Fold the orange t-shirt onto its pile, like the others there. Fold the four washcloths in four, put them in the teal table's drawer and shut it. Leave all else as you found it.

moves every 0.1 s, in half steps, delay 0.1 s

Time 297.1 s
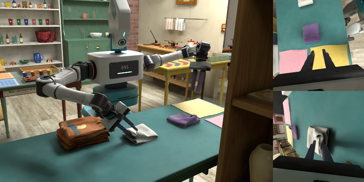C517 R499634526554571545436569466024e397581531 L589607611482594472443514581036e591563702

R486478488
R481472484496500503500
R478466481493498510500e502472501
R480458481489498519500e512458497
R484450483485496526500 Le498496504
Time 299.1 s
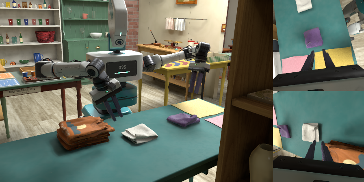C517 R478613518532591527417540461024e395563537 L584607600479594474452514587036e593563692

B493501448
B492501443
B492500438
B492500434
R498500499 B491501430
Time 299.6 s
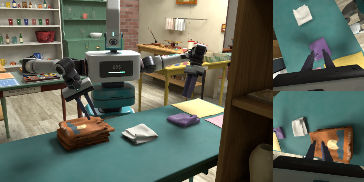C517 R448613521537591520411540479024e372563556 L568607579474594479471513595036e598562668

L500500500 B490501426
R499498502 B490501423
B490501420
B489501418
L500500500 B489500417
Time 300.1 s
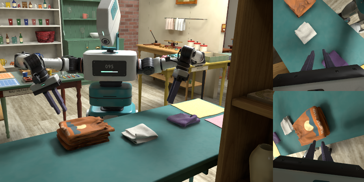C517 R409613536541591508409540506024e347563591 L541607556469594487500513599036e595562634

B489500416
B489501416
B489501416
B489501417
B489501419
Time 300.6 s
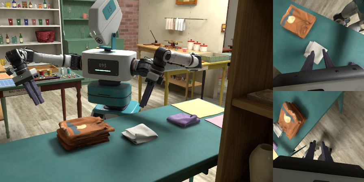C517 R374613564541591495415541534024e332563636 L505607542467594498531513594036e581562599

B490501421
B490501423
B490501426
B491500430
B492500434
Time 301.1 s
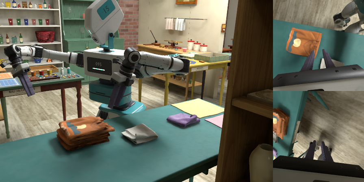C517 R350613599538591483429541557024e331563680 L470607539467594507557513581036e558562571

B492500439
B492501444
R501500498 B493501449
B494500455
L501500498 B495500461
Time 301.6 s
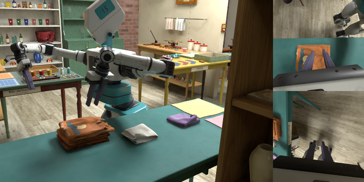C517 R340613628534591475443541571024e339563712 L444607544470594514573513567036e537562556

B496500467
L503500499 B497500473
R501500498 B498500481
B498500488
B499500494
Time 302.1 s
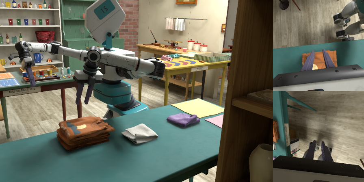C517 R337613642531591472450541577024e346563728 L433607548471594517580514559036e524562550

R501500498 B495500498
B486500500
B473500501
L504498502 B462500500
B452500500
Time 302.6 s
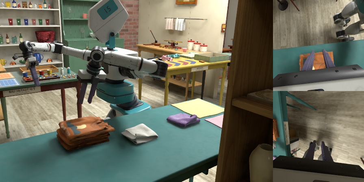C517 R344613647531591472451540577024e352563732 L439607553471594518580513559036e528562553

B445500500
B439500500
B436500500
B435500500
B437500500
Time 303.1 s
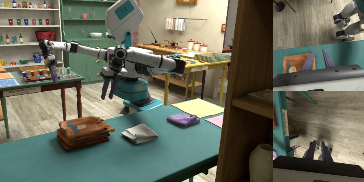C517 R370613666531591472451540577024e376563750 L465607572471594517580514559036e553563571

B441500499
B448500500
B456500500
B465500500
B476500500
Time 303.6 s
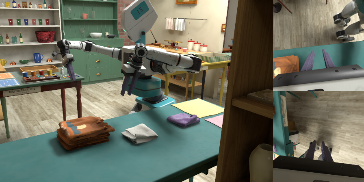C517 R393613683531591472451540577024e401563768 L488607589471594517580514559036e577563588

B488500500
B497500502
B500500507
R500500500 B499500513
B497500520
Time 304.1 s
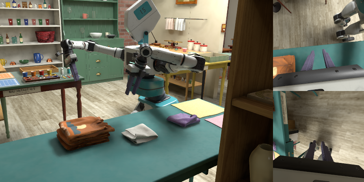C517 R397613684531591472450540576024e406563771 L493607591471594517579514560036e584563593

B496500527
R501500498 L503500499 B495500534
B494500540
B493500546
B493500552
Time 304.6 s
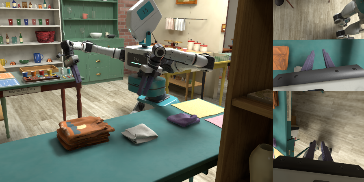C517 R405613669534591477441540570024e403563759 L512607589469594513571514569036e599563601

B493499557
R501500498 B492499561
B491499566
L502500501 B491500570
B491500574
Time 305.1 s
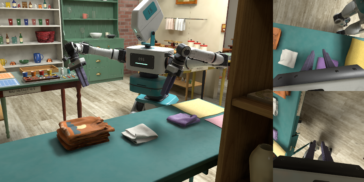C517 R422613646539591485426540554024e400563733 L545607592467594506553514583036e626563623

B490499577
B490499579
B490499581
R501500498 B490499583
L502500501 B489499584
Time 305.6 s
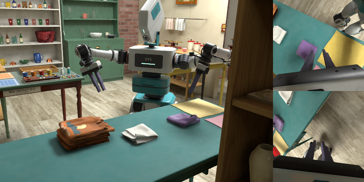C517 R453613621542591498414540530024e405563699 L585607607466594496526514595036e654563660

B489499584
B489499584
B489500584
B489500582
B490499580
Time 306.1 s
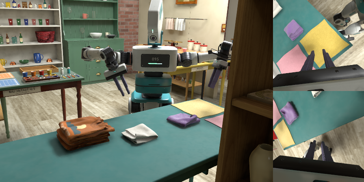C517 R491613607540591511409540501024e422563665 L622607635469594485495514599036e670563707

B490499578
L498500499 B491499575
B491499571
B491499567
B492500563
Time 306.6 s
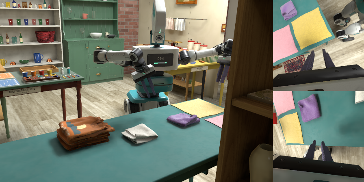C517 R528613605536591522412540475024e445563641 L645607669475594477467514593036e671563752

B493500558
R498500499 L501500498 B493500553
B494500548
L498500499 B495500542
B495500535
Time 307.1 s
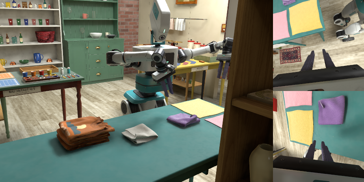C517 R554613610530591528419540458024e467563628 L656607697480594473449514585036e664563785

B496500529
B497500523
R498500499 L501500498 B498500516
L499500497 B499500509
hold
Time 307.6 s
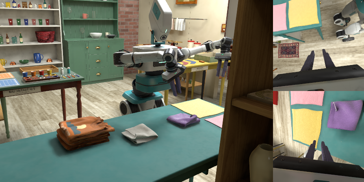C517 R564613614528591531423540451024e478563624 L659607709483594471441514580036e658563799

hold
hold
hold
B501500498
B504500490
B507500483
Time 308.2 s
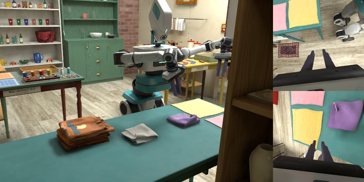C517 R564613614528591531423540451024e478563623 L658607709483594471441514580036e657563800

B506500484
hold
hold
hold
hold
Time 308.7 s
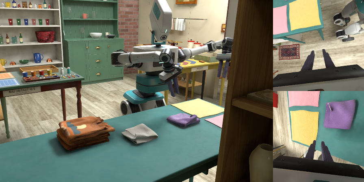C517 R561613611529591530421540454024e474563624 L658607702481594472444514582036e661563793

hold
hold
R518500500493488496512 L487504467502500501500
R535502501486476493500 L476506435504500502500
R542504501482470491500 L472510422506500501500
R538502499482470491500 L473510422504500502500
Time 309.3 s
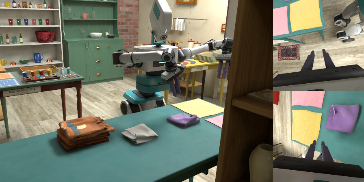C517 R564613611529592528427540445034e477563623 L656607695481594473444512582036e662558787

R539502497480470490500 L476510426504500502500
R538504494480470490500 L477510429504500502500e495468424
R535504493482470491500 L479510430504500502500e492474425
R533504492484472492500 L480512432504500502500e491482427
R529504490484470492500 L481514435e490488430
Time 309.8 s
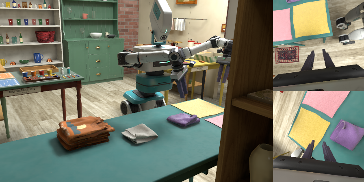C517 R575614611530593520450533420036e485563623 L650610675479595479444507583036e662549765

R528504489487468494500 L483514438502500501500
R524506487489468495500 L485514439502500501500
R524510487490466497500 L484514441504500502500
R522512486490466497500 L485516444
R523512485490466497500 L487516445502500501500
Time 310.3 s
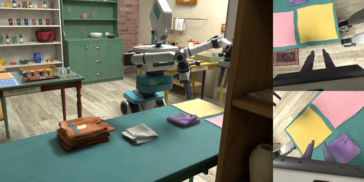C517 R582616608529594518478525406036e493564622 L645614658477596482445502583036e658547745

R521512484490466497500 L489518446502500501500
R522516482492466498500 L489520446504500502500
R522518482492466498500 L492522447
R522520482490466497500 L493522450502500501500
R522520482490466497500 L493524450502500501500
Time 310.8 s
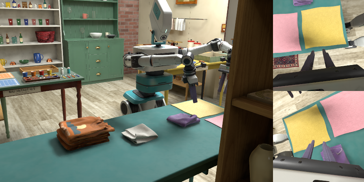C517 R588619603525595520510518402036e505566623 L643619644476596486445499583036e653551728

R522524482490466497500 L495526451504500502500
R523528480490466497500 L499532453
R521534479493466496500 L501534452502498501500
R520540481493468496500 L504538455502498501500
R519542480493470496500 L506540461502500501500
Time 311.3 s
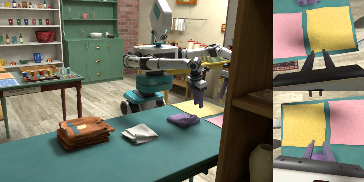C517 R594627598521596520542510410036e519570627 L642627630474596488444495583036e643561711

R514532485495478497500 L505530471
hold
R501502498 L502500496
hold
hold
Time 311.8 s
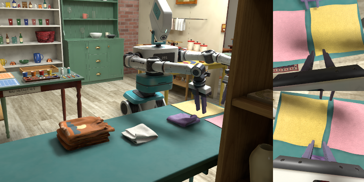C517 R597633595520596520556506417036e527573631 L643633625473596489445494583036e634569702

R500500500
hold
L501498498
hold
L500500500
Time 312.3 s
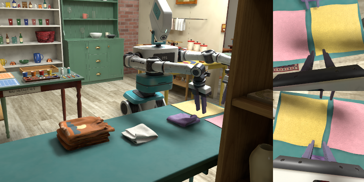C517 R597633595520596520555506417036e527573631 L643633624474596489444494583036e634569702

hold
hold
R500510500 L500510500
R500520500 L500518500
R500524500 L501524498
R498522499 L501524498
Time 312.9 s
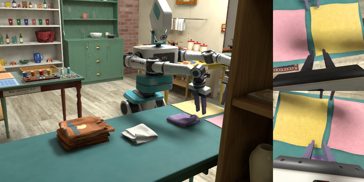C517 R597635595520596520555506417036e527574631 L643635624474596489445494583036e634570702

R498520499 L498522499
R500520500 L500518500
R500514500 L501514498
R500510500 L501510498
hold
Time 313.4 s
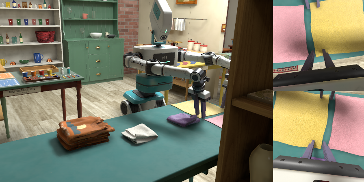C517 R597640595520596520555506417036e526577630 L643640624474596489444494583036e634573701

R500506500 L500504500
hold
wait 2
R497504505499500502493 L498504504500500500493
R494504508 L494504508
R493506510500500500493 L492504512502500501493
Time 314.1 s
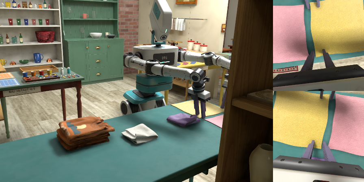C517 R597640596520596520555506417036e525577630 L643640624474596489444494583036e635572702

R493506510 L493504510502500501493
R493504510 L493504510
R495506506502500501493 L496506507500500500493
hold
R499506502500500500493 L499506502500500500494
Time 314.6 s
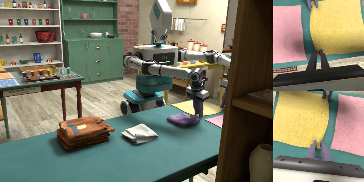C517 R595640598520596520555506417021e520577627 L641640627474596489444494583015e639570706

hold
R501506498500500500494 L500506500500500500497
hold
R499508497500500500497
hold
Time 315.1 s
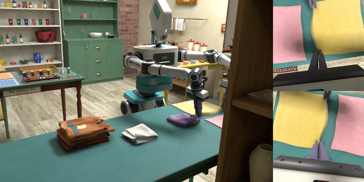C517 R595640598520596520555506417008e520577627 L641640627474596489444494583004e640569707

L503506499500500500497
R501504498 L503502499
R500484500496500498497 L501484503497500496500
R498464504491500496500 L497462505492500494500e526452533
R495450511490500493500 L493448510489500495500e529444541
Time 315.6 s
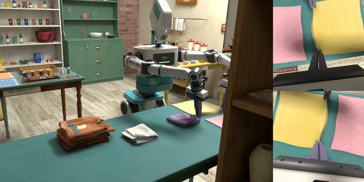C517 R595639598520596520556505417004e518576627 L641639627475596489445495583004e641568708

R492450516490500493500 L490450515491500496500e525450544
R488454521493500492500 L489456522491500496500
R483458525493500492500 L485458526488500497500
R481462529491500491500e444476492 L481462531488500497500
R482468533491498491500 L482468533488500497500
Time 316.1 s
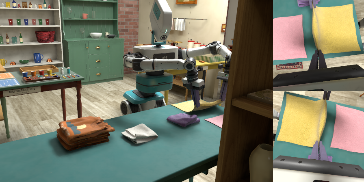C517 R592627603527596511555494417004e504570623 L638626632480596479445507583004e649554721

R478474536492498489500 L478474536488500497500
R477476538492500489500 L477478538486500497500
R475484541492500489500 L476484540486502497500
R475490541490498488500 L475490541487502496500
R474496540491498487500 L475496541487502496500e512480557
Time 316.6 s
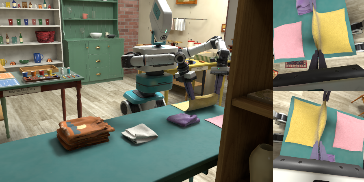C517 R586620613536593503554481418004e488566622 L632620642483593467445519582004e655546737

R474500540491498487500 L474500543484502497500
R475502541491498487500 L474502543484502497500
R475504541490498488500 L475504541486502497500
R476510540490498488500 L476510540486502497500e514506549
R477516538491496487500 L477516538484502497500e519522547
